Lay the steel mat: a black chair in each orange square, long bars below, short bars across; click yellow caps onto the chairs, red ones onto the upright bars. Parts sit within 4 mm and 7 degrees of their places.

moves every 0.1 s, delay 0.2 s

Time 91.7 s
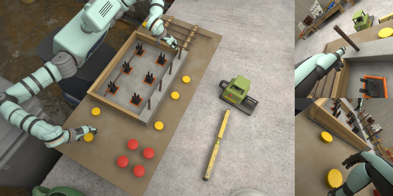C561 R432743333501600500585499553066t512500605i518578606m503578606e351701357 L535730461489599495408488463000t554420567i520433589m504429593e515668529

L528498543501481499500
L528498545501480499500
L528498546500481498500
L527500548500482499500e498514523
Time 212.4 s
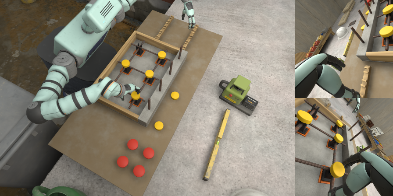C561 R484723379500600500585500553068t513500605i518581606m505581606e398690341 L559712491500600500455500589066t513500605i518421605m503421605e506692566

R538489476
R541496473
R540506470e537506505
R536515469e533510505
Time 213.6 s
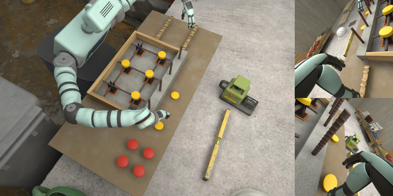C561 R519739349500600500585500553066t513500605i518579606m504579605e428702343 L559712491500600500455500589066t513500605i518421605m503421605e506692566

hold
R499501501
hold
hold
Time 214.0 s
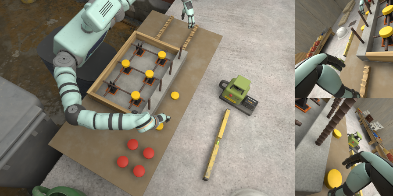C561 R519743349500600500585500553066t513500605i518579606m504579605e428703343 L559712491500600500455500589066t513500605i518421605m503421605e506691566

R498502500t500503500i500499500m500497500
R498506501t500505500i500497500m500495500
R499510501501501500500m500495500
R499512500t500505500i500497500m500495500
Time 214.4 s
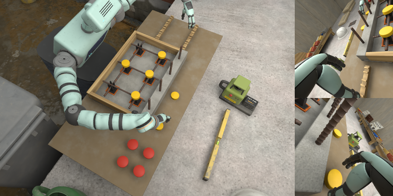C561 R519745349500600500585500553065t513501605i518579606m504578605e428704343 L559712491500600500455500589066t513500605i518421605m503421605e506691566

R499509500t500505500i500497500m500495500
R498505501i500497500m500495500
R498502501t500504500i500497500m500495500
Rt500504500i500497500m500495500
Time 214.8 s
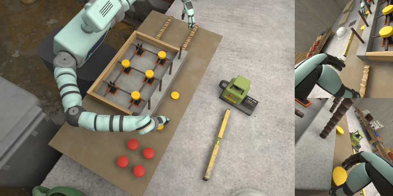C561 R519749349500600501585500552054t513507605i517575606m504572605e428706343 L559713491500600500455500589066t513500605i518421605m503421605e506691566

Rt500504500i500497500m500495500
Rt500504500i500497500m500495500
Rt500504500i500496500m500495500
Rt500499500m500501500
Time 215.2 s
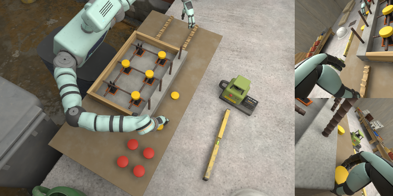C561 R519750349500600501585500552046t513511605i517571606m504566605e428706343 L559712491500600500455500589066t513500605i518421605m503421605e506691566

Ri500496500m500501500
R499497500i500495500
R499494500
R499489501i500495500
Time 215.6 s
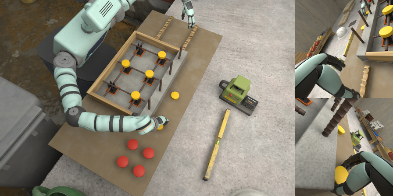C561 R519750349500600501585500552044t513510605i517567606m504566606e428706343 L559713491500600500455500589066t513500605i518421605m503421605e506691566

R499482501t500504500i500498500m500498500
R499475502t500511499i500494499m500496499
R500466505t501517498i500491498m500494499
R500460508t501518497i500489497
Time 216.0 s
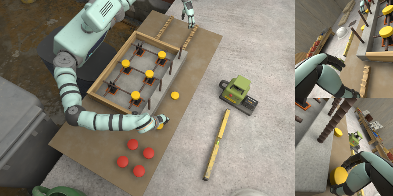C561 R519743349500600501585500553042t513510605i517564606m504565605e428703343 L559712491500600500455500589066t513500605i518421605m503421605e506691566

R500455513t501518497i500488498m500494499e508480507
R500452519e508476509
R500453525i499488498m500494498
R499456531
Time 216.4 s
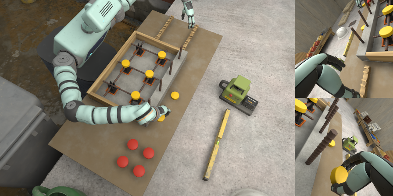C561 R520724355500600501585500552039t513512604i518564605m503564605e429694346 L559713491500600500455500589066t513500605i518421605m503421605e506691566

R497463537499499500500
R496469542499498500500
R493477546499497501500
R489485549499496502500
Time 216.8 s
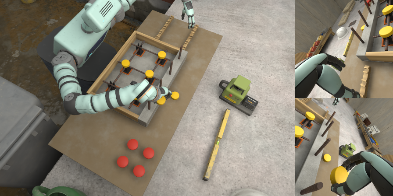C561 R519708371500600499584501554039t513512604i518564605m503564605e431685350 L559713491500600500455500589066t513500605i518421605m503421605e506691566

R487491550499496502500
R486495551498496502500e505488509
R485499551498495502500
R485502550498495502500
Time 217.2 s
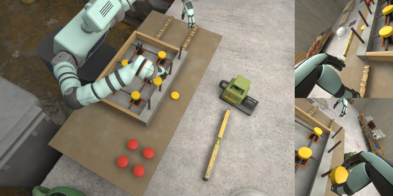C561 R514704393497600496581505558039t513512604i518564605m503564605e433680353 L559713491500600500455500589066t513500605i518421605m503421605e506691566

R485503550498495502500
R484504550498494502500
R484504550498494502500
R484505549498495502500
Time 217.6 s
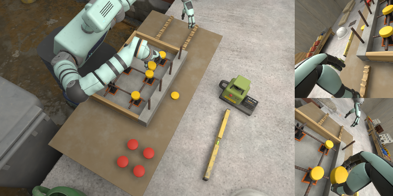C561 R508705415494599491576510564039t513512604i518564605m503564605e437675358 L559713491500600500455500589066t513500605i518421605m503421605e506692566

R484505550498496502500
R485505550498496502500e517488525
R486506549499496501500
R485508549499496501500
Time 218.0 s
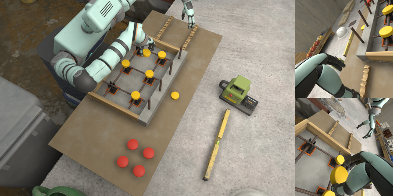C561 R501708437492599487571515569039t513512604i518564605m503564605e444669369 L559713491500600500455500589066t513500605i518421605m503421605e506692566

R485512547
R486516545500498500500
R488521539
R491524531
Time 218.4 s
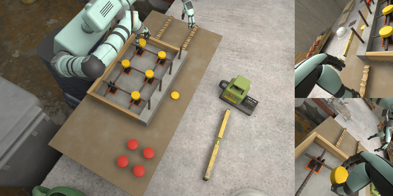C561 R495714459492598484568517571039t513512604i518564605m503564605e452666382 L559713491500600500455500589066t513500605i518421605m503421605e506692566

R494524519
R496521510
R497515504t502515498i499489498m501496500
R497511502t502512498i499491498
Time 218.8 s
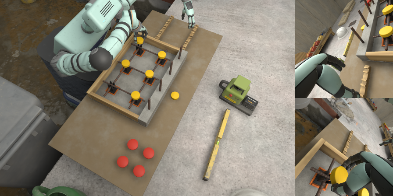C561 R493725469492598485568517572039t513512604i518564605m503564605e457668389 L559713491500600500455500589066t513500605i518421605m503421605e506692566

hold
R499500499t501513498
Rm500497499
hold
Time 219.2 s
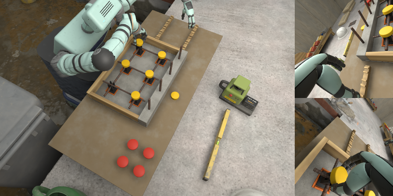C561 R492728469492599485568517572040t514511604i517563605m504564606e458669389 L559713491500600500455500589066t513500605i518421605m503421605e506692566

hold
Rt500515498i500491499m500496499e506511496
Re512523493
R499499500e515529495
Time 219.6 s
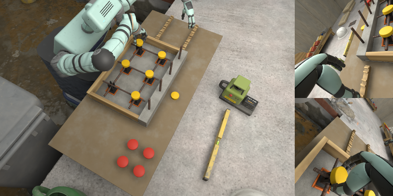C561 R492728469492599485568517572040t514511604i517564605m503564605e459670388 L559712491500600500455500589066t513500605i518421605m503421605e506691566

R499498500499500499500i500490498e513526497
R499496500498500498500e507514499
R498496500497500496500e503504502
R498500501495499494500
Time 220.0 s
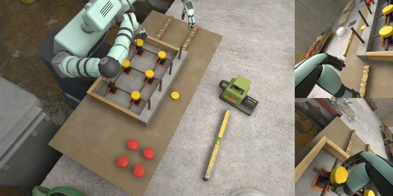C561 R493728469493598484568517572040t513512604i517564605m503564605e463679387 L560713491500600500455500589066t513500605i518421605m503421605e506691566

R498501501493499493500
R498497501493499493500
R498496501494499494500
R497500500496499496500
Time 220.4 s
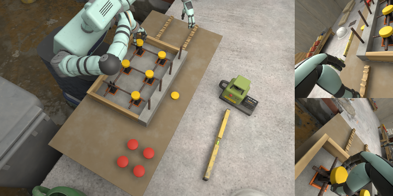C561 R493728469503597475568517571040t513512604i518563605m503564605e463676391 L559713491500600500455500589066t513500605i518421605m503421605e506691566

R497501500498500498500
R498500500499500499500
R499499500
hold
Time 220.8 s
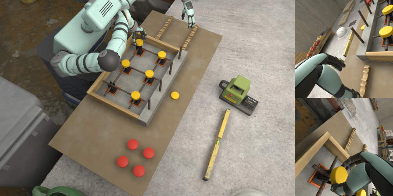C561 R492728469507595471569517571040t513512604i518563605m503564605e463674393 L559713491500600500455500589066t513500605i518421605m503421605e506691566

hold
R499502500501500501500
R499506499502500501500
R499506499501500501500
R498503499
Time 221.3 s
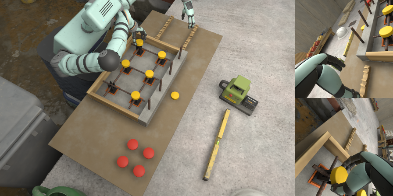C561 R492730469506596472568517571040t513512604i518563605m503564605e463676392 L559713491500600500455500589066t513500605i518421605m503421605e506691566

R497501497
R496500495501500499500
R496500496506500497500
R497501497510500495500
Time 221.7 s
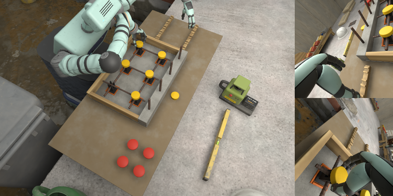C561 R492732469505596472568517571040t513512604i518564605m503564605e463677390 L559713491500600500455500589066t513500605i518421605m503421605e506691566

R498502498510500495500t499515498
R499502499508500496500
R499501500
R499500500501500499500
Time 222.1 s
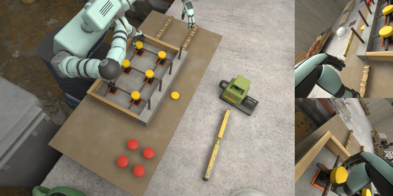C561 R491733468512598485569503572040t513512604i518564605m503564605e463682384 L559713491500600500455500589066t513500605i518421605m503421605e506691566

R499499500
hold
Rt501512498i500493499m501497499
R499498500t500504500i500498500m500499500
Rt500499500i500501500m500501500
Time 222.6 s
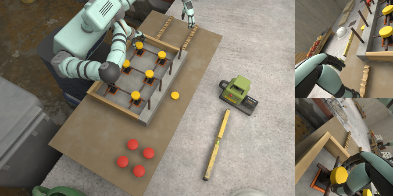C561 R492733468513598487569500572040t512512604i518563605m503564605e463682383 L559713491500600500455500589066t513500605i518421605m503421605e506691566

R499497500t500499500i500501500m500501500
R499496500t500498500i500502500m500502500
R499493500t500498500i500502500m500503500
R498489499t500495500i500507500m500507500
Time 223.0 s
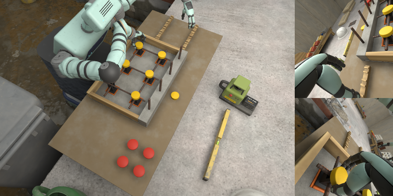C561 R492733468513598487569500572043t512509604i518565605m504565605e463682383 L559713491500600500455500589066t513500605i518421605m503421605e506691566

R496487496503500502500t500495500i500507500m500507500
R494488493505500505500t501497500
R490492490506500506500t501500500
R487497487506500506500
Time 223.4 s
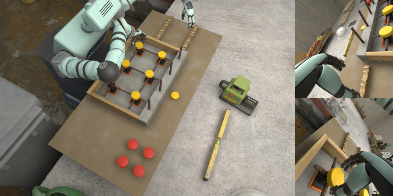C561 R491729467511599490569500572054t512505605i518571605m504571605e461681380 L559713491500600500455500589066t513500605i518421605m503421605e506691566

R489501488506500506500
R492504491505500505500
R495507495
R497510499501500501500
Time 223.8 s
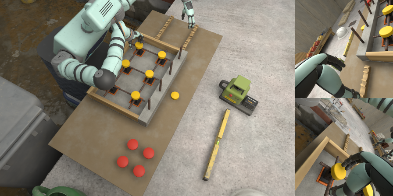C561 R486729463502600499569500572055t513505605i518572605m504573605e458685372 L559713491500600500455500589066t513500605i518421605m503421605e506691566

R498511500
R498512499i500501500
R499512499498500502500
hold
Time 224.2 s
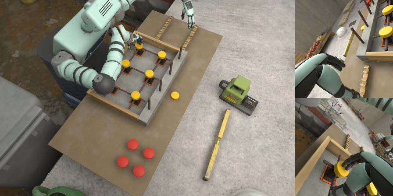C561 R486730462502600502569497572055t513505605i518573605m503573604e457687371 L559712491500600500455500589066t513500605i518421605m503421605e506691566

R499511500
Rm501500502
Rt500497500i500503501m501502502
R499507500t500493500i500508501m501508502 L501498497
R499502500t500494500i500509501m501509502 L502499492
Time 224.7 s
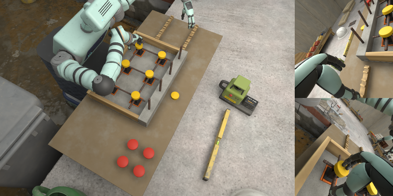C561 R486730462503600503569496572055t513506605i518573605m503573604e457688370 L559713491500600500455500589066t513500605i518421605m503421605e506691566

R500494501i500510500m501509502 L502500484
R499486500m501509502 L503500477
R497483494498501501500i500499500m500503500 L504500468
R495485486499502500500i500497500m499498499 L503501459
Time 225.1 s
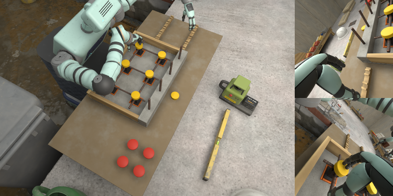C561 R486729462500600501569499572070t513500605i518582606m504581606e457685371 L561713485500600500455500589066t513500605i518421605m503421605e511692562

R494489475500503500500m499497499 L503502452500499499500
R493492466500504500500 L504503449
R492494457500506500500 L503504448501498498500
R491494451500508501500m500499500 L501503448502497498500e516498456
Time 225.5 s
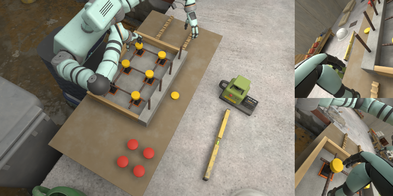C561 R484723454501600500572499569069t513499605i518580606m503581606e449683363 L563715467500600500455500589066t513500605i518421605m503421605e521693547

R489494448500509501500 L498503447502496497500
R489495447499509500500 L495502447502495497500
R490496447499509500500 L491503448502495497500
R491497447499510501500 L488504449502495497500
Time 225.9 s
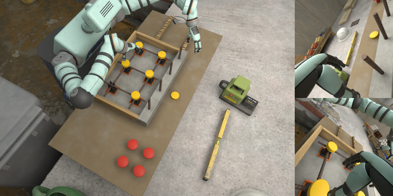C561 R481721432500600501580499560068t513499605i518580606m503580606e429685349 L564717444502600504450498587066t513500605i518421605m503421605e527692526

R491497447499510501500 L486505450502494497500
R491497447499510500500 L483507451502494497500
R492498447499510500500 L479509453502495497500
R493499447500510500500 L476512455502496498500
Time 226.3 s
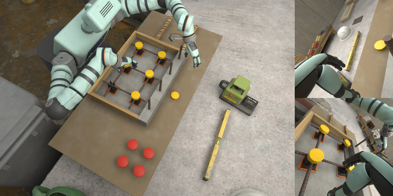C561 R477720408500600501588500548068t513499605i518580606m503580606e405689341 L559719421505600508443496582066t513500605i518421605m503421605e527690505

R495501447500509500500 L475517459502496498500
R496502448499508500500 L475521463502496498500
R499504448499507500500 L477526469e488508468
R501505448499505501500 L481529477e492512477
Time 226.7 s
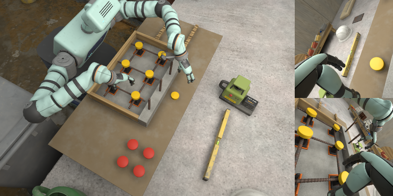C561 R474721384500600501594499535068t513499605i518580606m503580606e387691342 L549726402507599513438495578066t513500605i518421605m503421605e522691486

R501506449 L488527487
R502506449499501500500 L494523495
R502506448 L497516499
R502506448 L498510501
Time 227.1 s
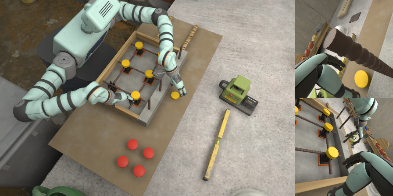C561 R475724360500600501596500529068t513499605i518580606m503580606e381692343 L542738392508599513437495577066t513500605i518421605m503421605e520696480

R502506449 L499504501
R502507449
R502507449
R502508450
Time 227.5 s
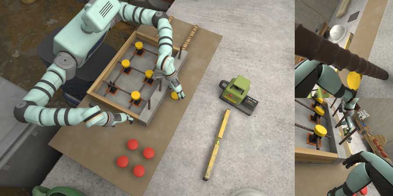C561 R475727336500600501596500529068t513499605i518580606m503580606e383694342 L542743392508599513437495577066t513500605i518421605m503421605e520697479

R502508453e526507494
R502507457
R502506466
R502506475
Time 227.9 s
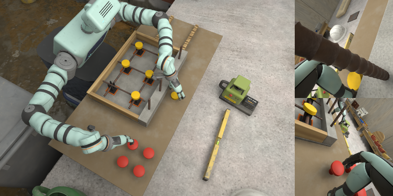C561 R476731314500600501596500529068t513499605i518580606m503580606e392696339 L542743392508599513437495577066t513500605i518421605m503421605e520697479

R502505484
R501504492
hold
R500499501
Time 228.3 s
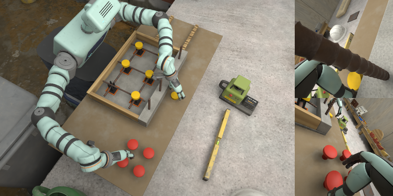C561 R477735303500600501596500529068t513499605i518580606m503580606e398699338 L542743392508599513437495577066t513500605i518421605m503421605e520697480

hold
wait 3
R500497503 L499498502
R501497503 L499498503
R501497503
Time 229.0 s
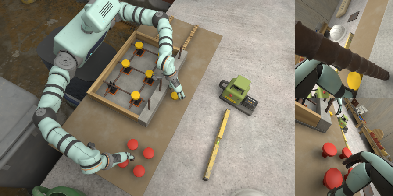C561 R477735302500600500596500529068t513499605i518580606m503580606e398699338 L542743392508599513437495577066t513500605i518421605m503421605e520697480

L500499502
hold
hold
L499502502t500496500i500504500m500504500
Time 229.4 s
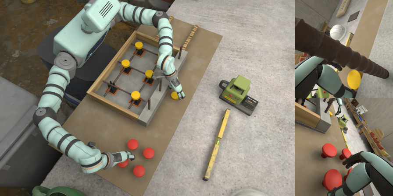C561 R477735303500600500596500529068t513499605i518580606m503580606e398699338 L542743392508599513437495577066t513500605i518421605m503421605e520697480

L499507502m500505500
L499510501t500496500i500504500m500505500
L499511501t500496500i500504500m500505500
L499509501t500496500i500504500m500505500
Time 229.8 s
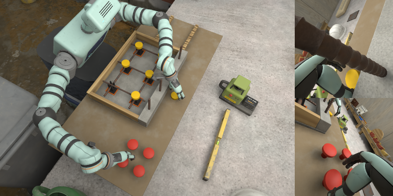C561 R477735303500600500596500529068t513499605i518580606m503580606e398699338 L542746392508599513437495577058t513496605i517425605m503425605e521699480

L499506502t500496500i500504500m500505500
Lt500496500i500504500m500505500
Lt500496500i500504500m500505500
L500498501t500496500i500505500m500505500
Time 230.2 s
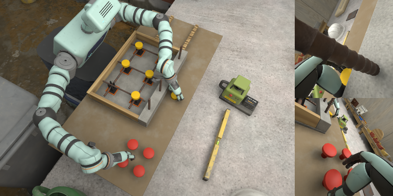C561 R477735303500600500596500529068t513499605i518580606m503580606e398699338 L542750392508599513437495577049t513492605i517429605m503431605e521701480

Lt500496500i500505500m500505500
Lt500496500i500505500m500505500
Lt500501500i500505500m500501500
Lt500496499i500502499m500501499
Lt500489499i500505499m500503499
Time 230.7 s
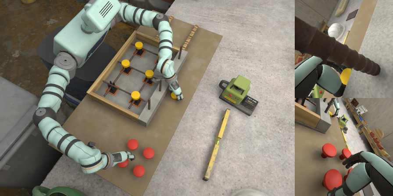C561 R477735303500600500596500529068t513499605i518580606m503580606e398699338 L542750392508599513437495577041t513490605i517435606m503436606e521701480

L499494502t501481497i500508498m500505498
L499488502i500509499
L499480502t501483497i500511498m500507498
L498473504
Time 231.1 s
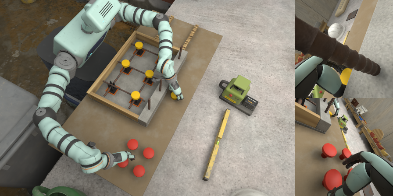C561 R477735303500600500596500529068t513499605i518580606m503580606e398699338 L542748392508599513437495577039t513488604i518435605m503436605e521700480

L497464507
L494457512t500489499i499508499m501506499
L488454519500501501500
L482455524501502502500t500488498
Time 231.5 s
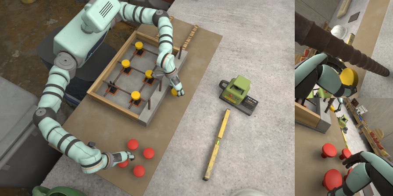C561 R477735303500600500596500529068t513499605i518580606m503580606e398699338 L541735394508599513437495577039t513488604i518436605m503436605e520692483

L475461528502502503500t501485498i500509499e499475520
L467468528502502504500t501483497i500510498e498476520
L459474521502502504500t501482497m500507498e495480514
L452478513502503503500e491480504
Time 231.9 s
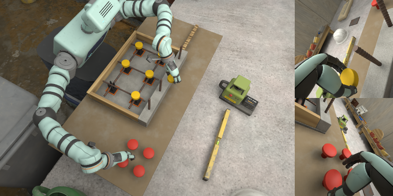C561 R477735303500600500596500529068t513499605i518580606m503580606e398699338 L532718404505599514439492579039t513488605i518436605m504437605e520681493

L448486505502503504500
L447488499502502504500
L445494496502502504500
L446498493502503504500
